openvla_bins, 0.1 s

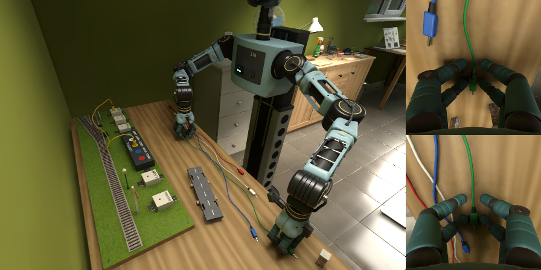R -88 0 1073, -3 83 55, -92 20 -35, 18, tips 19 -17 131, 19 17 131, -19 17 131, -19 -17 131. L 234 308 621, -3 84 55, 85 -26 45, 18, tips 19 17 131, 19 -17 131, -19 -17 131, -19 17 131. Base. Camera 605, 3 -84 -55

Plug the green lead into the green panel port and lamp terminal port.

128 128 128 128 128 128 25 128 130 128 128 126 128 128 126 128 128 130 128 128 128 128 128 128 128 20 128 126 128 128 130 128 128 130 128 128 126 128 128 128 128
